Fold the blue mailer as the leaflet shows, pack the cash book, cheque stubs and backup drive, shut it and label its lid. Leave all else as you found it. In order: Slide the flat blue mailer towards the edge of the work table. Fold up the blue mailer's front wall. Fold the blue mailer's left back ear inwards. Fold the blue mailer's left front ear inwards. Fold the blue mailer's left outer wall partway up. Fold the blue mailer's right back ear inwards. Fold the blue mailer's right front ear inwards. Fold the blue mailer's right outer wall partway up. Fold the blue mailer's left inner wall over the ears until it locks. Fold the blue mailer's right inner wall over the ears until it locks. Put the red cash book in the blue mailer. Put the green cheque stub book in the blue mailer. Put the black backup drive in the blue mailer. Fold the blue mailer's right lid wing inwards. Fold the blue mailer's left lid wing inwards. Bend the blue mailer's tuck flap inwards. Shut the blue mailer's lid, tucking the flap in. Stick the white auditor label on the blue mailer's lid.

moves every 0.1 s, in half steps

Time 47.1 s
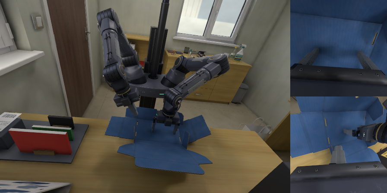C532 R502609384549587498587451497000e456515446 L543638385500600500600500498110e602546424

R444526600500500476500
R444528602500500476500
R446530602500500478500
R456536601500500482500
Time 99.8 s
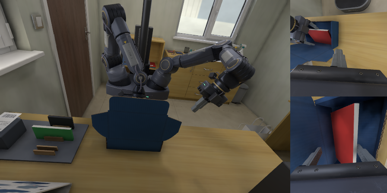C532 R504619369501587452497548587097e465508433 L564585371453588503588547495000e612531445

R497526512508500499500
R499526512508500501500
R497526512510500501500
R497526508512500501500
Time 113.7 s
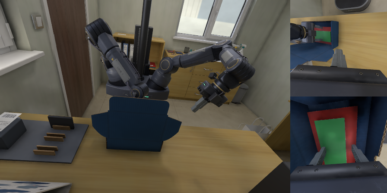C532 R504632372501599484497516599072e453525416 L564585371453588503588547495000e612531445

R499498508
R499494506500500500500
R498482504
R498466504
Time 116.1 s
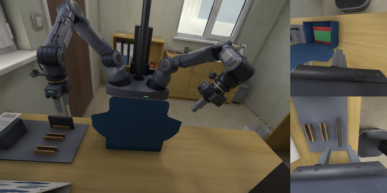C532 R418603375500600499497501600045e410512446 L564585371453588503588547495000e612531445

R464518502
R488506501500500502500
hold
R502498502
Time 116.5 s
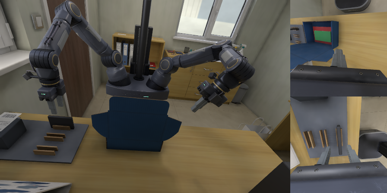C532 R413606375500600500497500600045e408513445 L564585371453588503588547495000e612531445

hold
hold
R500510502
R500524504
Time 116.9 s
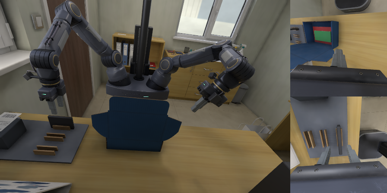C532 R413607375499600500497500600045e408513445 L564585371453588503588547495000e612531445

R498538504
R496546504
R498548504
R498546504
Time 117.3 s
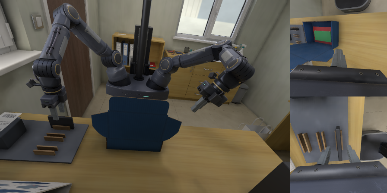C532 R413616375499600500497500600045e407517442 L564585371453588503588547495000e612531445

R498536504
R498526504500502500500
R500514502
hold
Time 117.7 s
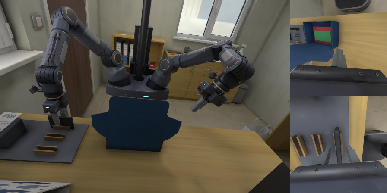C532 R413623375499600500498500600045e406519440 L564585371453588503588547495000e612531445

R500498502
R500496502500500500460
R500498502500500500460
R500498502500500500460
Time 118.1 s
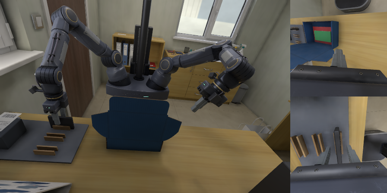C532 R413623375499600500498500600045e406519440 L564585371453588503588547495000e612531445

hold
R500498502500500500467
hold
hold
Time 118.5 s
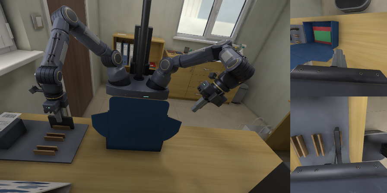C532 R413623376499600500498500600012e406519440 L564585371453588503588547495000e612531445

hold
R500496502
R500482502
R500462502
R500444500
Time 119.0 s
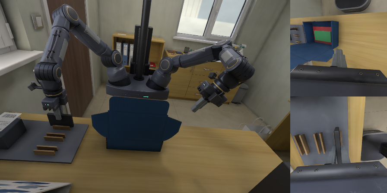C532 R413618376499600500498500600012e407517441 L564585371453588503588547495000e612531445

R500434500
R500430502
R502432502
R500444502e500488518
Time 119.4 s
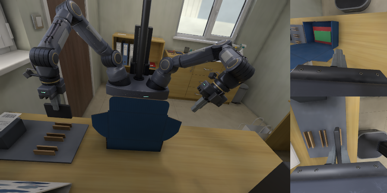C532 R413603375499600500498500600012e409512446 L564585371453588503588547495000e612531445

R498462502
R498480502
hold
hold
R500498502
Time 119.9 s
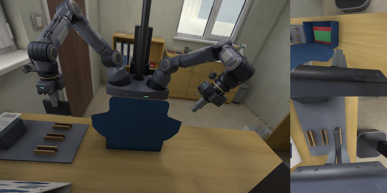C532 R413600375499600500498500600012e409511448 L564585371453588503588547495000e612531445

R506498501498500498500
R532496501490498499500
R566494499482498500500
R598494498478498500500
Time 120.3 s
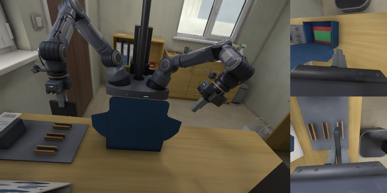C532 R423599375500600491497509600012e410509450 L564585371453588503588547495000e612531445

R618496498476498498500
R630500497476498498500
R630502495478500498500
R630502495480500498500
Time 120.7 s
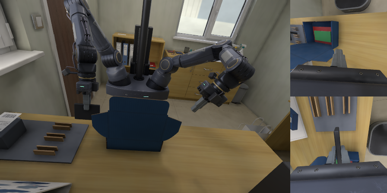C532 R451600373500597474497526597012e418505450 L564585371453588503588547495000e612531445

R628502495482500498500
R628502495482500498500
R630500495480500500500
R630500495480500500500
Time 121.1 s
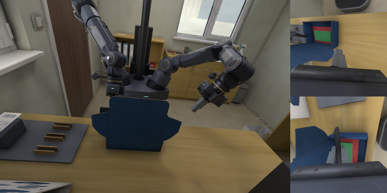C532 R479600372500592461496539592012e430504443 L564585371453588503588547495000e612531445

R624500496482500498500e572508461
R612500497482500498500e569512465
R590504497486500497500e563510472
R558518498492500499500e550512475
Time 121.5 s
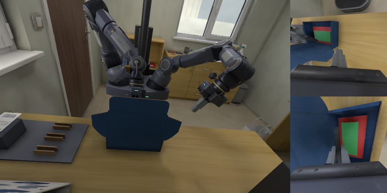C532 R502602371501587451497550587012e445506435 L564585371453588503588547495000e612531445

R528538501
R508556501
R502562498
R500550498
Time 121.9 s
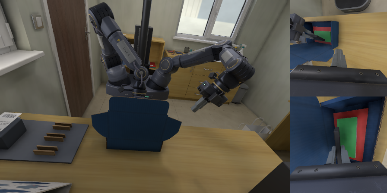C532 R504614370501587450497550587012e452510430 L564585371453588503588547495000e612531445

R498536498
R496522500
R498516500
R498506500
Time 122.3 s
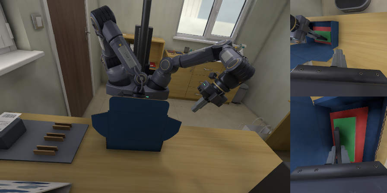C532 R504619369501587450496550587012e455513427 L564585371453588503588547495000e612531445

hold
hold
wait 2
R496498500
hold
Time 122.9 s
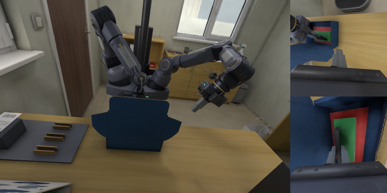C532 R504619369501587450497550587012e455513427 L564585371453588503588547495000e612531445

hold
hold
R498500502500500500512
hold
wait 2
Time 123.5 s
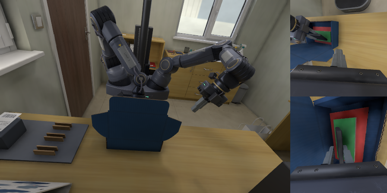C532 R504619369501587450497550587024e455513426 L564585371453588503588547495000e612531445

R498498502498500500524
hold
hold
hold
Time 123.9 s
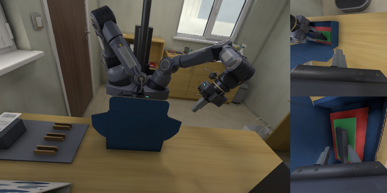C532 R504619369501586450497550586048e455513427 L564585371453588503588547495000e612531445

R498498502500500500512
hold
hold
hold
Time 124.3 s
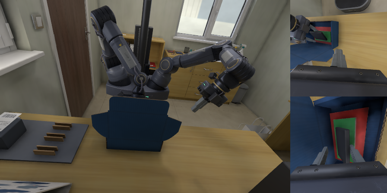C532 R504619370501586450497550586060e455513427 L564585371453588503588547495000e612531445

R498498502500500498507
R498498500
R498498500500500500500
hold
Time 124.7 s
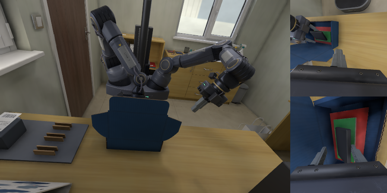C532 R504619369501587450497550586068e455513427 L564585371453588503588547495000e612531445

R498500502500500500504
hold
hold
R498498500
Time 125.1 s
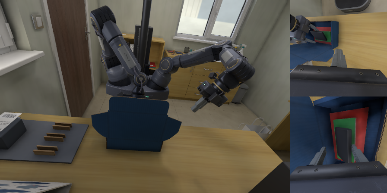C532 R504619369501587450497550587072e455513427 L564585371453588503588547495000e612531445

R498504504502500500500
R499516510508500499500
R499524514512500501500
R497526512514500501500
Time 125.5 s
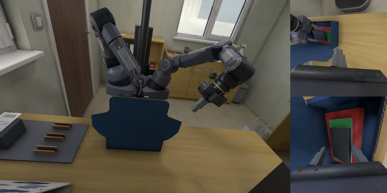C532 R504622371501589454497546589072e454514425 L564585371453588503588547495000e612531445

R497524510516500500500
R499518508520500500500
R499516508522500500500
R499512506522500500500
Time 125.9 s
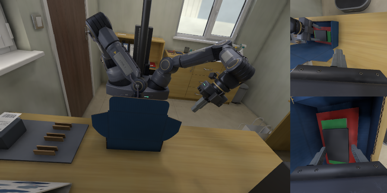C532 R504627373501595470497530595072e452519420 L564585371453588503588547495000e612531445

R499510506524500502500
R496508504524500502500
R497506506518500500500
R499502506
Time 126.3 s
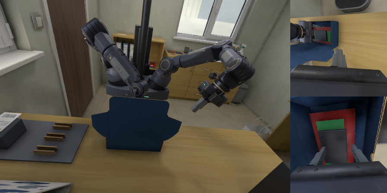C532 R503629373500599484497516599072e449525416 L564585371453588503588547495000e612531445

R499498508
R499498508
R499492506
R498478504
